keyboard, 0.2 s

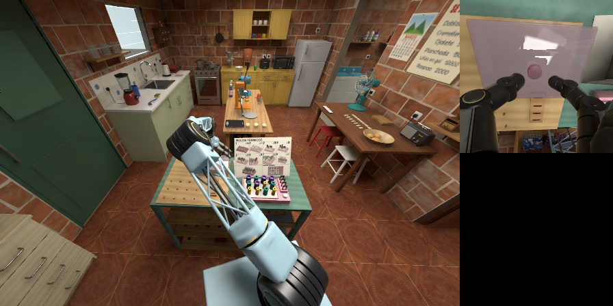R -122 760 855, 7 100 -1, 100 -7 -5, 37, tips 0 -31 176, 30 124 157, 0 30 178, -30 124 157. Base. Head -15 41. Camera 1766, 0 65 76, 100 0 0

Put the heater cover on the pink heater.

> d1 f3
